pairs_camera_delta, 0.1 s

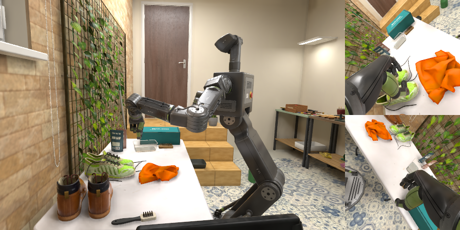R 144 60 1585, 6 98 18, -87 14 -47, 40, tips 15 19 124, 21 74 125, 4 74 126, -13 75 121, -28 77 109. L -165 121 1087, -3 99 15, 4 15 -99, 17, tips 17 -24 106, 17 -70 107, 6 -44 75, -10 -40 66, -21 -39 59. Base. Camera 467, 2 -99 -13

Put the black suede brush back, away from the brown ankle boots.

R: position x=-2 y=+2 z=+9 rotation rx=-0.6 ry=+0.0 rz=-0.1 grip=-1 thumb thumb_x=-1 thumb_y=-1 thumb_z=+0 index index_x=+0 index_y=+0 index_z=+0 middle middle_x=+0 middle_y=+0 middle_z=+0 ring ring_x=+1 ring_y=-1 ring_z=+1 little little_x=+0 little_y=+0 little_z=+0 | L: position x=-2 y=-2 z=+8 rotation rx=-0.7 ry=+0.1 rz=-0.1 grip=+1 thumb thumb_x=+1 thumb_y=+0 thumb_z=+0 index index_x=-1 index_y=+0 index_z=+0 middle middle_x=+0 middle_y=+0 middle_z=+0 ring ring_x=+0 ring_y=+0 ring_z=+0 little little_x=-1 little_y=+0 little_z=+1 | base forward=-6 left=+13 turn_left=+1.3
